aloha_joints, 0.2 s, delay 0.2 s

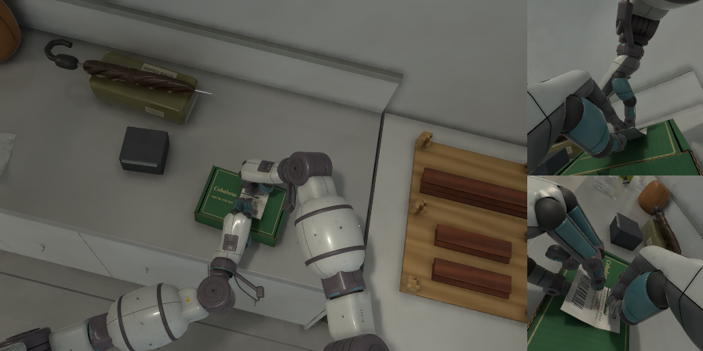R joints 55 33 -48 79 80 -70 -51, 722 -125 94, 0 0 -100, 19 98 0, 0, tips 20 53 152, 29 62 154, 6 60 153. L joints 23 7 -55 98 -68 -63 87, 651 -126 119, 80 -2 -60, -60 -19 -78, 9, tips 22 -37 153, 24 -78 155, 9 -54 93. Torso joints 560. Base. Camera 178 -191 1342, 43 4 -90, 29 -95 9
[0.409, 0.116, -0.954, 1.702, -1.182, -1.094, 1.527, 0.08, 0.022, -0.037, 0.153, 0.024, -0.078, 0.155, 0.009, -0.054, 0.093, 0.962, 0.569, -0.846, 1.380, 1.400, -1.229, -0.897, 0.00, 0.020, 0.053, 0.152, 0.029, 0.062, 0.154, 0.006, 0.060, 0.153, 0.560, 0.000, 0.000, 0.000]

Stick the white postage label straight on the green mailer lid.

[0.377, 0.123, -0.965, 1.742, -1.205, -1.110, 1.518, 0.07, 0.023, -0.037, 0.154, 0.024, -0.078, 0.155, 0.009, -0.054, 0.093, 0.958, 0.569, -0.847, 1.379, 1.397, -1.222, -0.902, 0.00, 0.025, 0.084, 0.137, 0.029, 0.041, 0.143, 0.007, 0.053, 0.149, 0.559, 0.000, 0.000, 0.000]
